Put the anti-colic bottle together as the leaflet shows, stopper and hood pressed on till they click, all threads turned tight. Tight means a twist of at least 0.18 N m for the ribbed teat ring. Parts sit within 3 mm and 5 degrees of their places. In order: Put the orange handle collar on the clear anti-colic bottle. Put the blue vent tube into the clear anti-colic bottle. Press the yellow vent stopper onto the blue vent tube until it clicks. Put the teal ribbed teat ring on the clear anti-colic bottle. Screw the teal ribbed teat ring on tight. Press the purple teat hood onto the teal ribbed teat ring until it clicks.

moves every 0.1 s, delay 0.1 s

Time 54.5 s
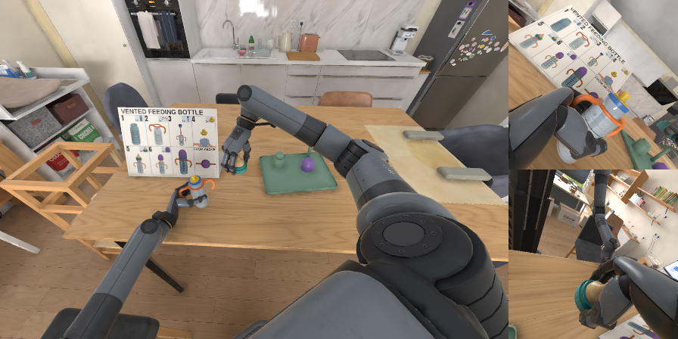C544 R481606372499600499439499421052t517512623i527581625m506580625r486542556e561569335 L448633363585512551551500414045t517485624i526424624m506423624r485422621e415611229 E470545

R443487484500471500500e433483509 Lt502462489i499522495r499505500
R445489484500471500500e432470505
R450493486500474501500e435471497
R461503490500480501500e443483490
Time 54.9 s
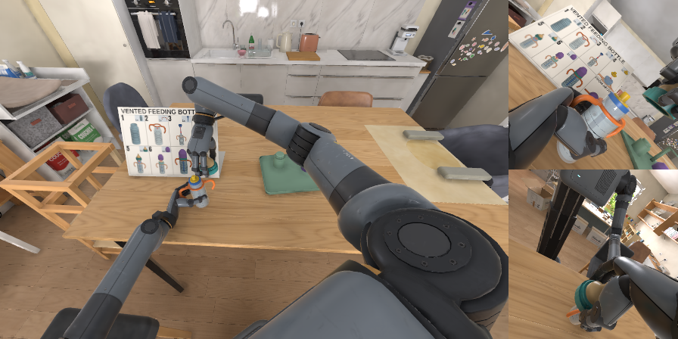C544 R457600365500600498480498402052t517512623i527581625m506580625r486542556e531560339 L448633363585512551551500414045t517485624i526424625m506423624r485422621e415610229 E470545

R473514493501486500500
R486520496501492500500
R495520499
R499512500500499501500
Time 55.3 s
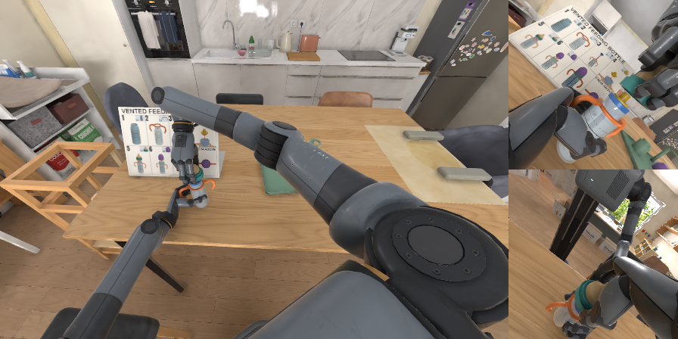C544 R447606362501600498499498400052t517512623i527581625m506580625r486542556e512556334 L448633363585512551551500414045t516485624i526424625m506423624r485422621e415610230 E470545

hold
R500501500
hold
hold
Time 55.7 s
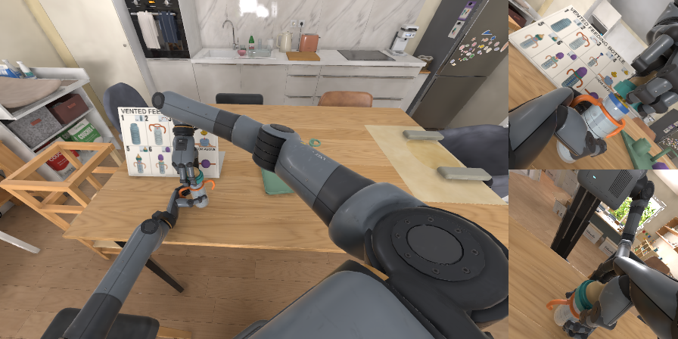C544 R446609362500600498499498400052t517512623i527581625m506580625r486542556e510557333 L448633363585512551551500414045t516485624i526424625m506423624r485422621e414610229 E470545

hold
Lt504461489i499522495r499506499
R499501500501500500500 Li499522495r499506499
R497502501 Li499522495r499505499
R497503501 Li499522495r499505500
R498504500500500501500 Li499522495r499505500
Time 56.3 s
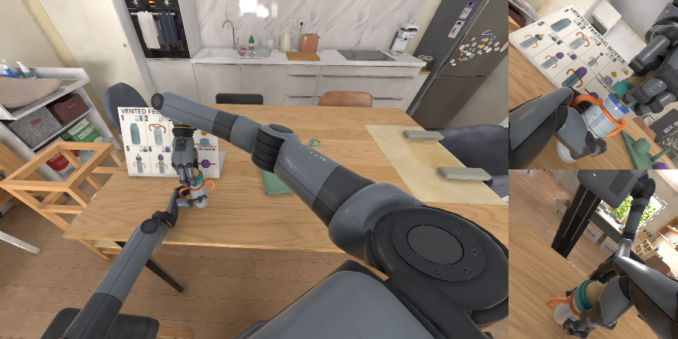C544 R445609362500600499499499400052t517512623i527581625m506580625r486542556e510557333 L448633363585512551551500414045t516485624i526424625m506423624r485422621e414610229 E470545

R499504500 Li499522495r499505500
R500505500 Lr499506499
R500505500
R500505500 Lt505461489r499506499
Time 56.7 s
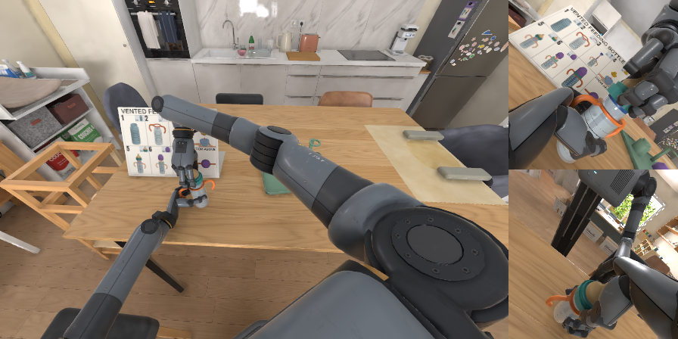C544 R445611362499600499499499400052t517512623i527581625m506580625r486542556e509558332 L448633363585512551551500414045t516485624i526424625m506423624r485422621e414610229 E470545

R500505500501500500500 Lr499505499
R500506500 Lr499505499
R500505500 Lr499505500
R500505500 Lr499505500
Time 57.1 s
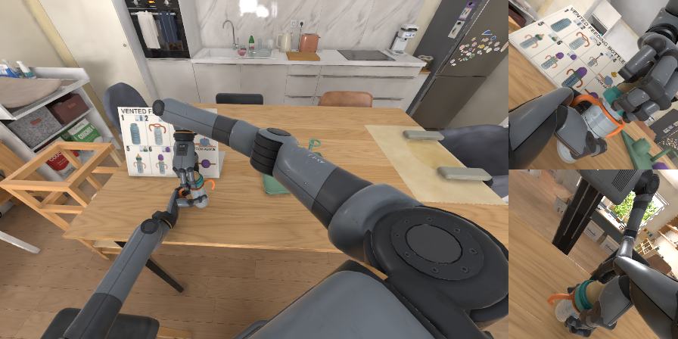C544 R445614362499600500499500400052t517512623i527581625m506580625r486542556e509559332 L448633363585512551551500414045t517485624i526424625m506423624r485422621e415610229 E470545

R500505500 Lr499505500
R500504500 Lr499506499
R500500500 L500500500r499506499
Lr499506499
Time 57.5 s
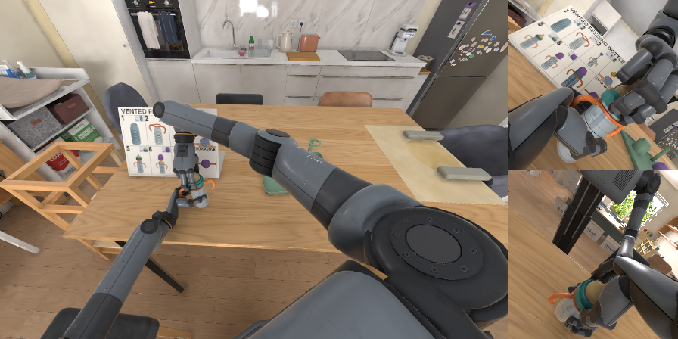C544 R445615363499600500499500400052t517513623i527582625m506581625r486542556e508560332 L448633363585512551551501414045t517485624i526424625m506423624r485422621e414610230 E470545

Lr499505499
R500500500 Li499522494r499505499
Li499522494r499505499
Lr499505500
R500500501500511500500 Li499522495r499505500
R500501501500533500500 Li499521495r499505500
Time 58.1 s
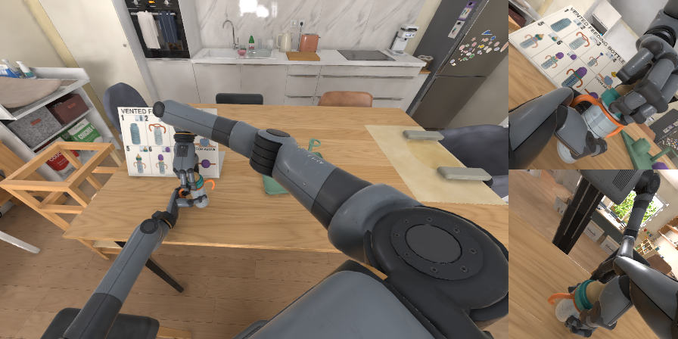C544 R445615362499600500497500400052t517513623i527582625m506581625r486542556e509560332 L448633363585512551551500414045t517485624i526424625m506423624r485422621e415610229 E470545

R502501501500550500500 Lr499506499
R504501502500557500500e569520511 Lr499506499
R503501501500557500500e566515504 Li499522494r499506499
R501501500500556501500 Li499522494r499505499
